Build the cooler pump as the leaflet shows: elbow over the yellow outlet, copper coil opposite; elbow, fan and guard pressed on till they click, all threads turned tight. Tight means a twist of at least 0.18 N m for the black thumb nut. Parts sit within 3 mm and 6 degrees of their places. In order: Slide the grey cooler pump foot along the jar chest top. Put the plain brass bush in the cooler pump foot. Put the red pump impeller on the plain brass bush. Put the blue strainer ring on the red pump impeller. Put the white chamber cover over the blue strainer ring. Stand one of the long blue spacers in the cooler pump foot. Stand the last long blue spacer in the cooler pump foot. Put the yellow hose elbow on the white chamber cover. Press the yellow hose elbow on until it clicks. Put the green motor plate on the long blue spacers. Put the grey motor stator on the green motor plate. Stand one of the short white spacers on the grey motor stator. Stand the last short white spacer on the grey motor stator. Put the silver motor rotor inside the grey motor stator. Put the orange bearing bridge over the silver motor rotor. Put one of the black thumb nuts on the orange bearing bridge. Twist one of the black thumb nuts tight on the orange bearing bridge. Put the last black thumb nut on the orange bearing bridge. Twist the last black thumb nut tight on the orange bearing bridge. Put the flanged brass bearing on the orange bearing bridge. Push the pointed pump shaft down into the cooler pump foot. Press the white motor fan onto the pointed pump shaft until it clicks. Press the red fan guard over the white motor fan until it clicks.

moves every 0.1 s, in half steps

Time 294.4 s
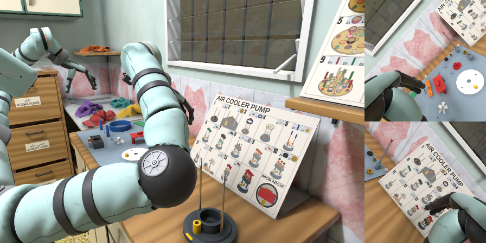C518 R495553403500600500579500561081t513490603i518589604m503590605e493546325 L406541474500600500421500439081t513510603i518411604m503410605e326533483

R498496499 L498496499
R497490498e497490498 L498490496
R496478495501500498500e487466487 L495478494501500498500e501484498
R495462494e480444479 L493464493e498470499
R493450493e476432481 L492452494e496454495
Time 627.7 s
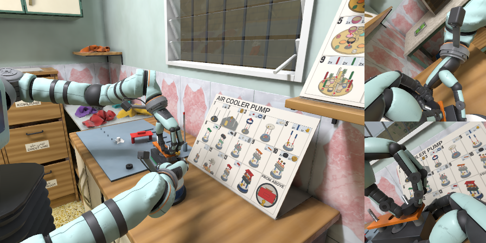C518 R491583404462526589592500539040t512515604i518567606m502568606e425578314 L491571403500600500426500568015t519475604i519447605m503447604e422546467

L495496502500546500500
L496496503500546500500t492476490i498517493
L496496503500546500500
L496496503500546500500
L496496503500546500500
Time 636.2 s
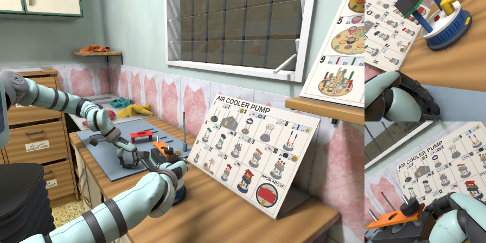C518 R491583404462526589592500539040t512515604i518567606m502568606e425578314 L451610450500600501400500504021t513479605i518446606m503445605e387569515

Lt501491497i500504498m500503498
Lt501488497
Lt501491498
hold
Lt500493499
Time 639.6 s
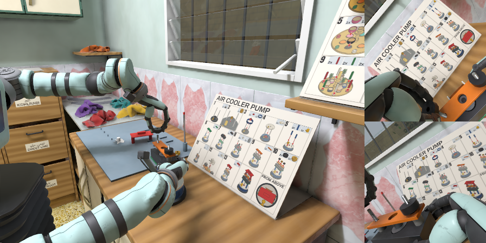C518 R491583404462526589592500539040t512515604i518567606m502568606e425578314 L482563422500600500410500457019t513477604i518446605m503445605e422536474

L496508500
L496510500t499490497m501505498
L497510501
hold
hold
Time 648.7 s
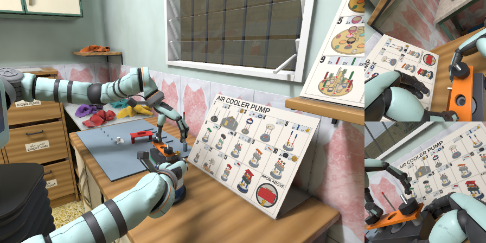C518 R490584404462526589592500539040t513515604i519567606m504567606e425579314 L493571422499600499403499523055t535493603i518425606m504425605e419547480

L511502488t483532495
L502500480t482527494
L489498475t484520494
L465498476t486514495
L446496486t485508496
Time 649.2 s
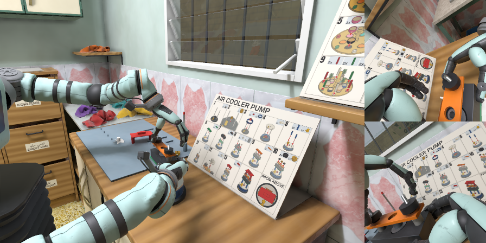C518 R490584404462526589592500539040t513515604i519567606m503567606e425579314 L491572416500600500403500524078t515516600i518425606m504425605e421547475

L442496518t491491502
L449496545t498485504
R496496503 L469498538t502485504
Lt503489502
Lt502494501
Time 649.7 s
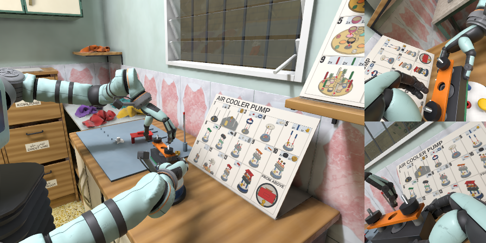C518 R490584404462526589592500539040t513515604i519567606m503567606e425579314 L483572422500600500403500524063t511500604i518425606m504425605e417550485

hold
hold
hold
L492496502t500495500i500505500m500505500
L487494502500498500500t500489500i500510500m500508500
L491494504500480500500t500489500i500511500m500512500
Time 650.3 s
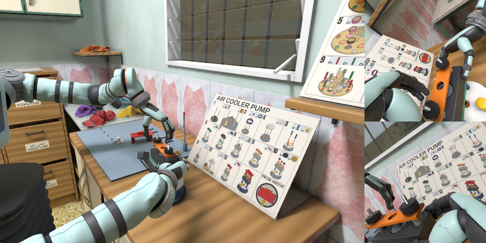C518 R491584404462526589592500539040t513515604i519567606m503567606e425579314 L482571422500600500402500522047t512491605i518432606m504430605e417549486

L496496503500460500500t500490500i500506500m500507500
L496498500500436500500t501494499i499504499
L496498500500416500500t500501500i500503500m500502500
L497496501500408500500t500501500i500501500m500501500
L498496499500410500500t501489498i500507499m500504499
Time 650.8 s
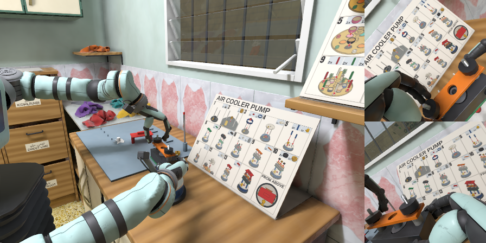C518 R491584404462526589592500539040t513515604i519567606m503567606e425579314 L482572423499600499412499453036t513485604i518437605m504437605e421543476

L497494501501426498500t500498500i500501500m500502500
L497494501503448499500t500494499i500505499m500503499
L495496502502472501500t500504501i500498501m500500501
L495496502
hold
Lt500498500i500503500m500503500
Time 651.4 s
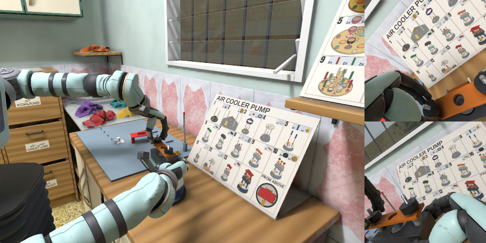C518 R491584404462526589592500539040t513515604i519567606m503567606e425579314 L482571423500600500432500427031t513483605i518439606m504438606e423536467

Lt500494500i500507500m500506500
hold
Lt500495500i500507500m500506500
Lt500501500i500502500m500506500
Lt500499500i500504499m500501500
Lt501488497i499510497m500503498
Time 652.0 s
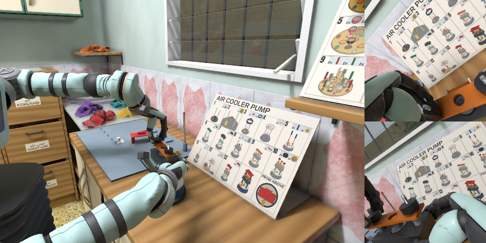C518 R491584404462526589592500539040t513515604i519567606m503567606e425579314 L482571423500600500432500427022t513479605i518444606m504445606e423536467

Lt502476492i499517494m500507496
Lt503470487i499522491m500510495
Lt503471488
Li498522491m501510496
hold
hold
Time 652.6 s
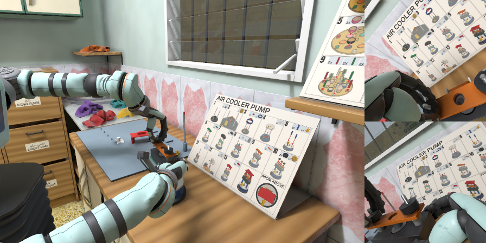C518 R491584404462526589592500539040t513515604i519567606m503567606e425579314 L482571423500600500432500427017t512476604i523447606m504446605e423536467

L497496501500510500500
L498496499500520500500t505471487
L497496501499532497500
L496496500499540497500t507471487
L497496501500544500500
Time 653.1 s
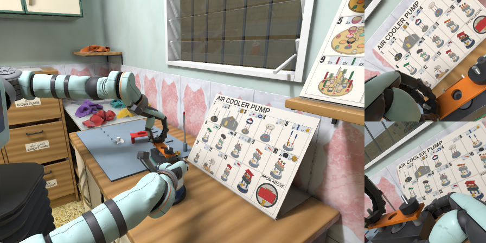C518 R491584404462526589592500539040t513515604i519567606m503567606e425579314 L482572423500600500418500443017t512476604i524447606m504446605e422540472

Rt504538484m501486496 L498496499500544500500i493521491
L497496501500544500500
L497496501500544500500
L497496501500544500500
L497496501498544499500
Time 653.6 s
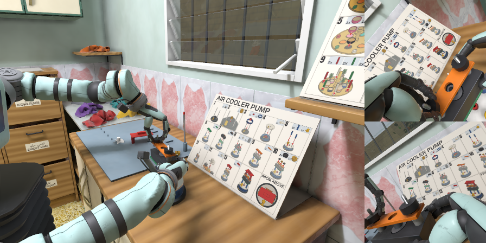C518 R491584404462526589592500539040t513515604i519567606m504567606e425578314 L482571423500600500402500482015t516476604i524449605m503447605e420546480

L498496499498544499500t503472488i492520490
L498496499500544500500
L498496499500544500500
L497496498499544502500
L496496500499544502500
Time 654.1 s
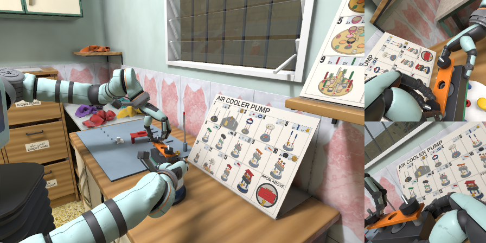C518 R491584404462526589592500539040t513515604i519567606m504567606e425578314 L482572423500600500403500524015t517476604i523449605m503448605e417549486

L497496498500544500500
L497496498500544500500
L496496500500544500500t499471488i494521490
L497496498498544499500
L496496500500544500500
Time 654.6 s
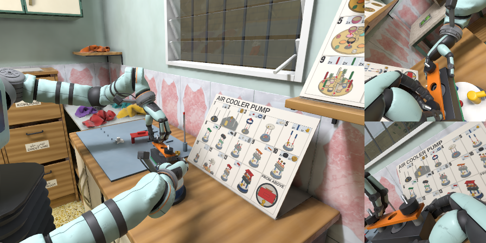C518 R491584404462526589592500539040t513515604i519567606m504567606e425578314 L482571422500600499421500561016t518476604i517447605m503447605e416552487

L496496503500544500500t498472488i500520492
L499496506500542500500
L499496506500542500500
L498496503501544498500t494473489
L496496503501544498500
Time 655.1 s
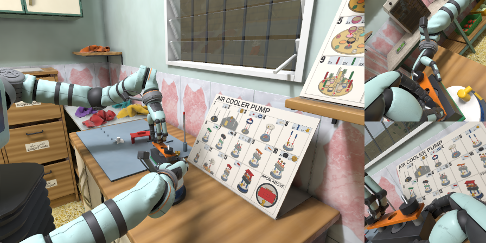C518 R490584404462526589592500539040t513515604i519567606m504567606e425578314 L482572422500600500453500588014t522474604i516447605m504448604e417552484

L496496503502544501500t491474489
L498496503502544501500t490474489
L498496503500544500500
L498496503500544500500t488474488i501521491
L498496503500542500500
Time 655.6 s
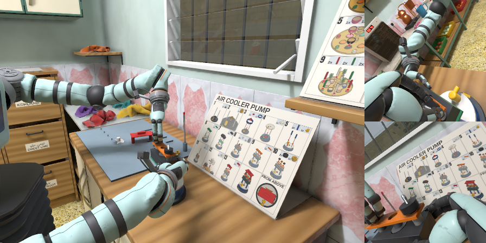C518 R490584404462526589592500539040t513515604i519567606m504568606e425578314 L481572422500600499493501600014t522474604i518447606m504448605e420548476

L496496503501534498500
L497496501503524499500t488474488
Rt505538484 L500496500502514501500
Li494514493m501511495
hold
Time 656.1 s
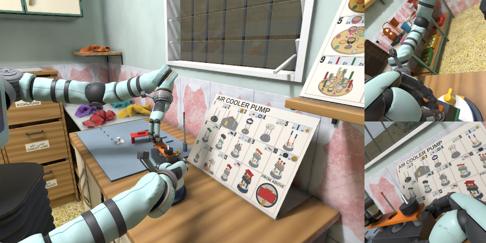C518 R490584404463526589592500538040t513515604i519567606m504567606e425578314 L481572423499600500512501599012t517475604i523453604m503447605e422545471

hold
hold
L497498501500500500500
hold
Lt491474488i495513494
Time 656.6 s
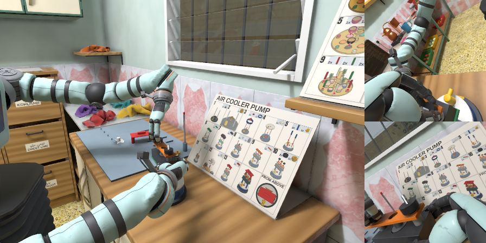C518 R491584404463526589592500538040t513515604i519567606m504567606e425578314 L481572423500600499512501599012t516475604i521453604m503446605e422545472

hold
L498496499t494481493i498509496m501509497
Lt500494499i502504499m500503499
Lt503500500i504500500m500501500
Lt502501500i502499500m500499500
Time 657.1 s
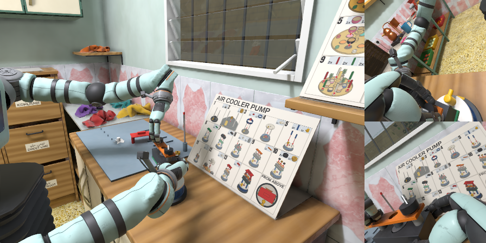C518 R491584404463526589593500538040t513515604i519567606m504567605e425579314 L481572423499600499512501599015t515477605i520453604m503445605e422545471

Li501498500m500498500
Lt499501500i501497500m500497500
Lt498505500i501490501m500494500
Lt497506500i499487501
Lt496506500i498490501
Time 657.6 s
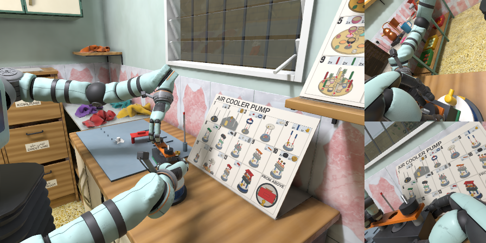C518 R491584404463526589593500538040t513515604i519567606m504567605e425579314 L481572422499600499512501599025t516481605i522446605m503441605e422545471

Lt497502500i497495500
Lt499500500i497499500
hold
Lt500499500
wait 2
L499496502501486498500
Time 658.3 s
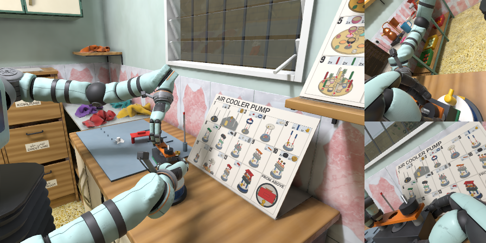C518 R491584404463526589592500538040t513515604i519567606m504567605e425579313 L481572422499600500512500599032t513483605i518439605m503438605e422545471

L501496503501474498500
L503496504500476500500
L501496503500476500500
L499496502500452500500
Rm499487497 L496498503500422500500
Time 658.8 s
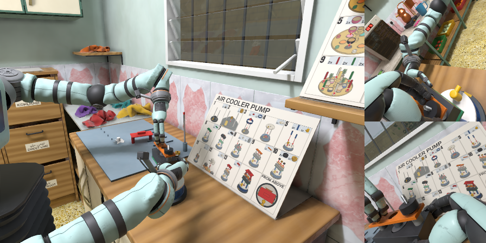C518 R491584404463526589592500538040t513515604i519567606m504567605e425579314 L483571423499600501481499598032t513483605i518439605m503438605e420549478

L495498504498410499500
L496496503498408499500
L497496501498406499500
L496496500498406499500e502488505
L496496500500408500500
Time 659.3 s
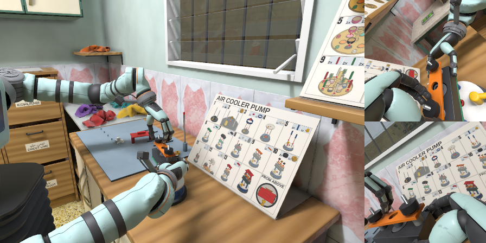C518 R491584404463526589592500538040t513515604i519567606m503567605e425579314 L483572423500600500412500548032t513483605i518439605m504438605e416549488

L497496501500406500500
L497496501500406500500
L497496501500406500500
L497496501500406500500
L497496501500410500500
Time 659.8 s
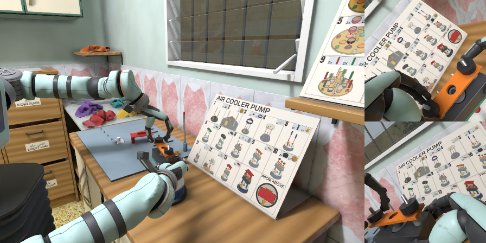C518 R491584404463526589592500538040t513515604i519567606m503567605e425579314 L483572423500600499408499461032t513483605i518439605m504438605e421540477

L497494501503426499500
L495494502502446501500
L495496502500470500500
L496496503
hold
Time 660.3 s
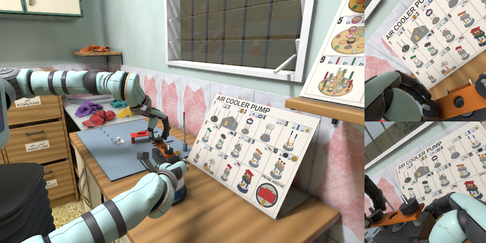C518 R491584404463526589592500538040t513515604i519567606m503567605e425579314 L483571423500600500432500427032t513483605i518439605m504438605e423533467

Lt500497500i500502500m500503500
Lt500495500i500504500m500505500
Lt500495500i500504500m500505500
Lt500495500i500504500m500505500
Lt500496500i500504500m500505500
Lt499500500i500505500m500503500
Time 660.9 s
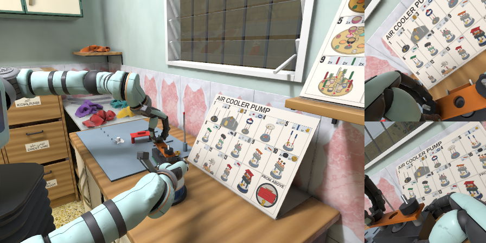C518 R491584404463526589592500538040t513515604i519567606m503567605e425579314 L483571423500600500432500427022t513478605i518443605m504444606e423533467

Lt500494498i500503499m500502499
Lt501483494i499509497m500506497
Lt503473489i499516494m500509496
Lt503472489i499517494m500510496
Li499518494m501511496
Li499517493
Lt502476490i499515494m501510496
Rt503538484m501487498 Lt502477491i499514495
Lt502475490i499515495
L496496503500502500500t502473489i499517494m500511496
L496496503500510500500
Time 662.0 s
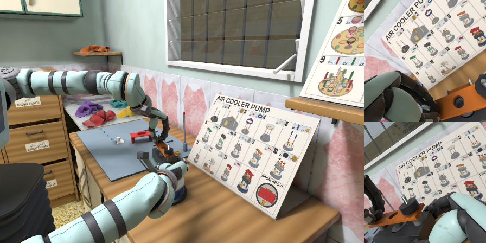C518 R491584404463526589592500538040t513515604i519567606m504567606e425579314 L483571423500600500431500427018t513476604i517446605m503445605e423533467

L495496502500518500500
L495496502500530500500
L496496503500540500500
L496496503500542500500t499480493i500513496m501508497
L496496503498544499500t497479492i500514495
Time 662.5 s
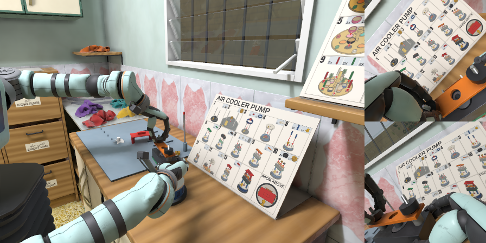C518 R491584404463526589593500538040t513515604i519567606m504567606e425579313 L483571423500600500415500447017t517475604i517445605m503447605e422538474

L497496501498544499500t496476490i500516494m501508496
L497496501500544500500t496473488i500518493m501509496
L497496501500544500500
L497496501500544500500t495473488
L496496503500544500500
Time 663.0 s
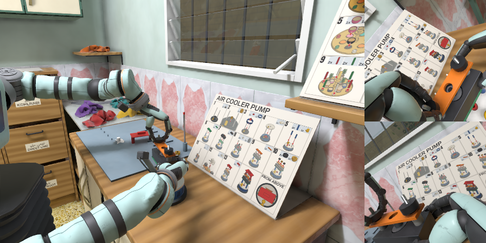C518 R491584404463526589593500538040t513515604i519567606m504567606e425579313 L483571423500600500401500486016t517475604i516445605m503447605e419543482

L497496501498544499500
L497496501498544499500
L497496501500544500500t494473488
L497496501499544502500
L497496501499544502500
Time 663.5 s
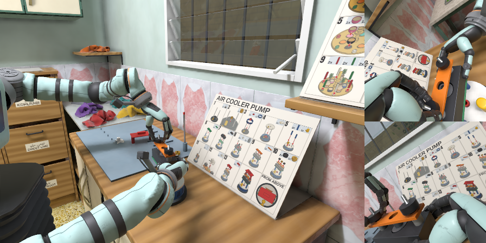C518 R491584404463526589593500538040t513515604i519567606m504567606e425579313 L483571423500600500405500531016t517475604i516445605m503447605e417547487

L497496501500544500500t493473488
L497496501500544500500
L497496501500546500500t492473488i501518493
L497496501500546500500
L497496501498546499500t489473488
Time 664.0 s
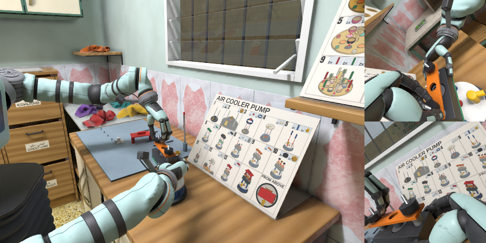C518 R491584404463526589593500538040t513515604i519567606m504567606e425579313 L483571423500600500426500567015t520475604i517445605m502448605e416549488

L497496501498546499500e507510479
L496496500500546500500t484474488
L497496501500546500500
L500496504500544500500i499514494m502510495
L502496505500544500500t498473488i498514495m501511496
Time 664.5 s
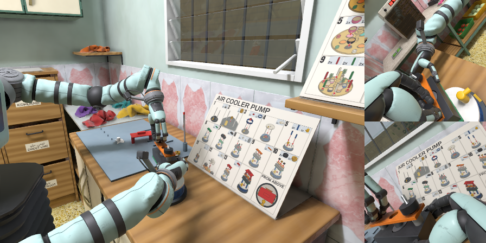C518 R490584404464526589593500538040t513515604i518567606m504568606e425579314 L482571422500600499460501591010t519472604i519452603m503447605e418551483

L504496505502546501500
L503496502502546501500
L503498504501544498500t494484492i500513495m501511496
L502498505501542498500
L501496507502534501500t493487494i500513494m501510496
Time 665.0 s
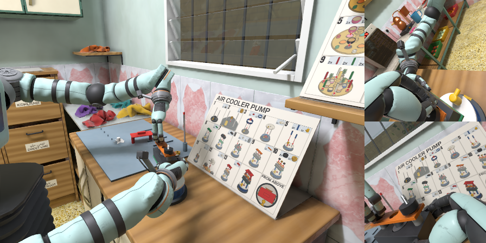C518 R491584404464526590593500537040t513515604i518567606m504568606e425579314 L482571422500600499501501600000t524458599i518455604m503451604e421546474

L501496507502524501500i499513494
L499496506503512499500t493487493i499514493m501510496
hold
L499496506t492487493
Li499515494
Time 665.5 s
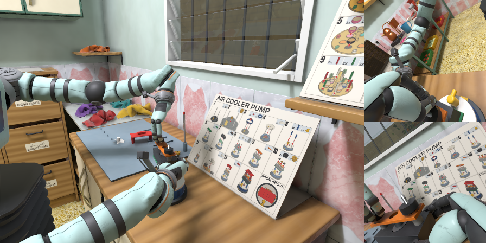C518 R491584404464526590593500537040t513515604i518567606m504568606e425579314 L483571422500600499513501599000t524455598i517454604m502453604e422543470

Li500515493m502509496
L496496503500500500500
Li500516493
hold
hold
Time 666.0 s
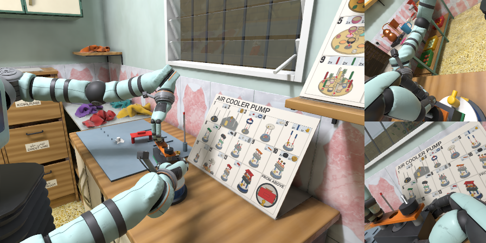C518 R491584404464526590593500538040t513515604i519567606m504568606e425579314 L483571421500600499513501599000t524455599i517455604m504455604e422543469

Lt493487493m500508496
hold
L495496502500500500500
Lt493487492m499509496
Lt493487491
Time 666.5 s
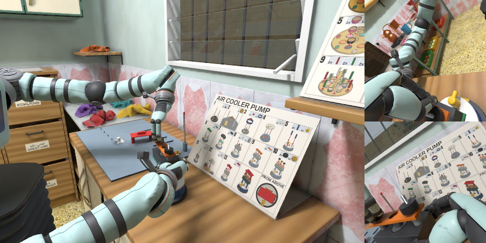C518 R491584404463526589593500538040t513515604i519567606m504568606e425579314 L483571421500600498514502599000t525456599i518456604m504457604e422544469

Li497513494
Lt498489491
Lt495493494i495508496m501504497
Lt491506500i494493502m500493500
Lt490523503i495480504m500484501
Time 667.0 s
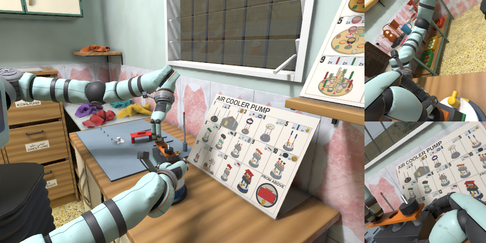C518 R491584404463526589593500538040t513515604i519567606m504568606e425579314 L482571421500600498514502599000t524459597i517455604m504454604e422544469

Lt493528504i499479504m500487501
Lt491527505i500483502m500487501
Lt490526506i500493500
Lt488524505
Lt488522504i501501499
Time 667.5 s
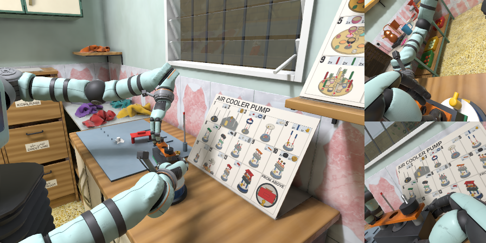C518 R491584404463526589593500538040t513516604i519568606m504568606e425579314 L482570421500600498514502599025t518475600i516436607m503439605e422543469

Lt487522504
Lt488519503
Lt488518502
Rt503537484i498471492m500485497 Li500500499
Lt488517501i500501499
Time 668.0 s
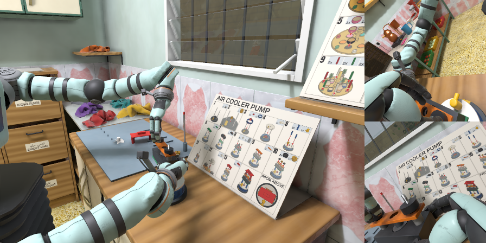C518 R490583404464526589593500538040t512516604i517568606m503569606e425579314 L482569420500600499513501599031t513482604i517438606m503438605e422542469

L501516514502490501500
L504518521503476499500
L506518522500474500500
L500500509497480501500t503498500
L495494504500462500500t508489500
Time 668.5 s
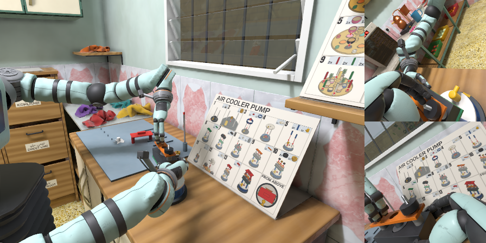C518 R491583404463526589592500538040t512516604i517567605m503568606e425579314 L483571424500600500493500600043t505494605i517438605m503438605e421546475

L495496502502430501500t509488500
L496496500500414500500t506491499
L496498500498412499500
L496498500498424499500
L497496498498442499500
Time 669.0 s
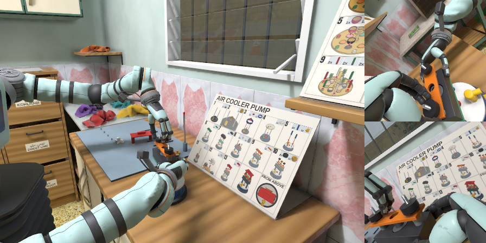C518 R491583404463526589592500538040t512516604i517567605m503568606e425579314 L483571424500600500427500568032t513483605i517438605m503438605e416549488

L498496499500466500500
L498496499500486500500
hold
Li500501500m500501500
Lt500496500i500505500m500505500
hold
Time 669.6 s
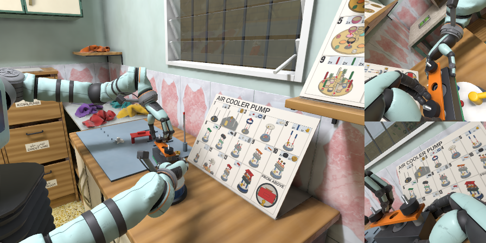C518 R491583404463526589592500538040t512516604i517567605m503568606e425579314 L483571424500600500420500560030t513482604i517440605m503439605e416548489

Lt500495500i500505500m500505500
Rt502538484 Lt500496500i500506500m500505500
Lt500501500m500505500
Lt500501500i501500500m500505500
Lt501492498i500506498m500502499
Lt502480494i500513495m500505497
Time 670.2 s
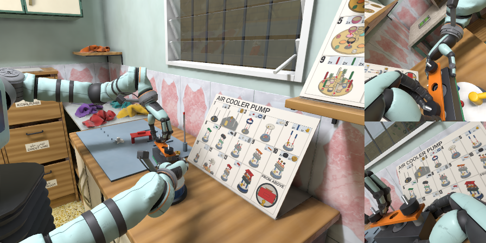C518 R491583404463526589592500538040t512516604i517567605m503568606e425579314 L483571423500600500420500560022t513480605i518444606m503446606e416548489

Lt503473490i499518493m500508496
Lt502475491
Lm501508497
Lt503475491i499518494
Lt503474490i499519493
hold
Lt503473489m500509496
Li500520492
Lt504472489
L497496498
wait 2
L497496498500510500500
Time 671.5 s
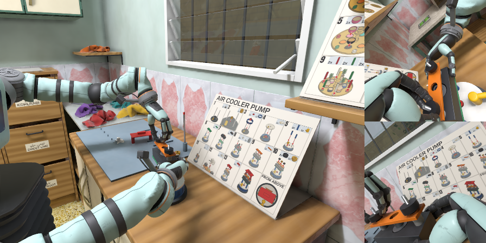C518 R491583404463526589592500538040t512516604i517567605m503568606e425579314 L483571423500600500421500561018t512477604i517446605m503447605e416548489

L497496498500522500500
L497496498500532500500
L497496498500542500500
L497496498500546500500
L495496497500546500500t499472488m501507497
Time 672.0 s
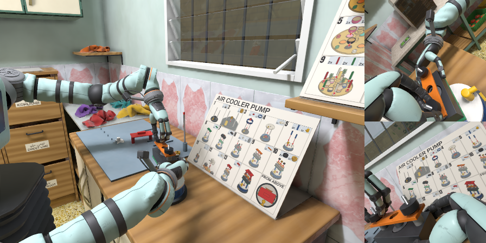C518 R491583404463526589592500538040t512516604i517567605m503568606e425579314 L484571424499600500446500584017t518476604i516445605m502449604e417549486

Rt502537485i501472493m500486497 L493496496500546500500
L493496496500548500500t494473488i500522491
L493496496498548499500
L493496496500548500500t490474489m502504498
L491494495500548500500t488475489i504523490
